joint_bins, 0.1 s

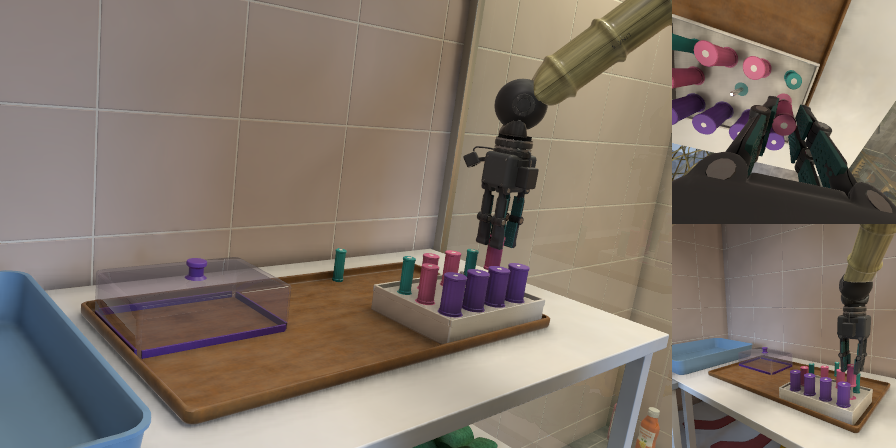R joints 149 41 7 118 119 45 -139, 623 -392 146, 1 0 -100, -12 -99 0, 26. Torso joints 686. Camera 96 612 372, 66 -72 -21, -72 -69 11

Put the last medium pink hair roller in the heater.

127 127 127 128 128 126 128 40 128
